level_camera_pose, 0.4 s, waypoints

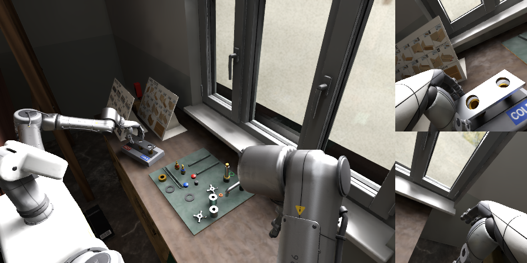R 193 466 308, 0 100 1, 96 0 27, 104, tips 9 -10 133, 25 112 135, 7 113 135, -11 113 131. L -400 813 1110, 7 100 -7, -63 -1 -78, 47, tips 13 -18 134, 25 -81 135, 6 -81 135, -11 -81 131. Base. Camera 1690, -3 57 82, 100 5 0
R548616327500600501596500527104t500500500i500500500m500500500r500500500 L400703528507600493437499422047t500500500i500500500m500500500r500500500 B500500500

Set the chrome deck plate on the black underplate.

L400704528507600494437499422032t500478495i499511498m500507498r500503500
